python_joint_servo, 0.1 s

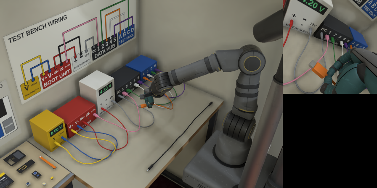R joints -92 -13 -64 124 -54 54 95, 430 78 126, 1 7 -100, 80 -60 -3, 0, tips 15 34 90, 16 45 91, 6 38 53. Torso joints 502. Base. Camera -176 942 995, 47 -64 -61, -80 -61 2
arm.servo_j([-1.598, -0.235, -1.118, 2.169, -0.944, 0.947, 1.652])
arm.gripper.move(0.000)
arm.move_thumb(0.015, 0.034, 0.090)
arm.move_index(0.016, 0.045, 0.091)
arm.move_middle(0.006, 0.038, 0.053)
torso.move(0.502)
base.move(0.000, 0.000, 0.000)

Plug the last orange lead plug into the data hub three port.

arm.servo_j([-1.605, -0.224, -1.131, 2.163, -0.934, 0.938, 1.644])
arm.move_thumb(0.019, 0.055, 0.074)
arm.move_index(0.021, 0.025, 0.074)
base.move(0.013, 0.000, 0.000)
